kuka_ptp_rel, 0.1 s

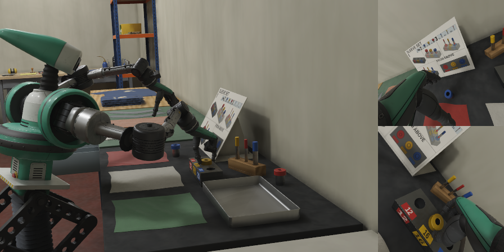R joints 74 68 -60 117 48 -77 53, 552 -288 72, 1 -10 -100, 99 -12 2, 27, tips 15 17 124, 15 73 126, 6 45 63, -10 43 56, -22 42 51. L joints 120 26 -90 96 72 -84 71, 572 9 215, 0 0 -100, -100 0 0, 96, tips 15 12 123, 21 -106 124, 4 -106 125, -13 -107 122, -28 -104 102. Torso joints 172. Base. Camera -471 -1638 526, 56 80 -19, 81 -58 -5

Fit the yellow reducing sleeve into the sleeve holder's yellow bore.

R: GRIP(39.7)
R: SET_thumb({thumb_x 0.0, thumb_y -1.4, thumb_z 0.0})
R: SET_index({index_x 0.0, index_y 2.7, index_z 0.0})
R: SET_middle({middle_x 0.0, middle_y 0.3, middle_z 2.2})
R: SET_ring({ring_x 0.0, ring_y -0.5, ring_z 1.5})
R: SET_little({little_x -0.1, little_y -0.1, little_z 1.6})
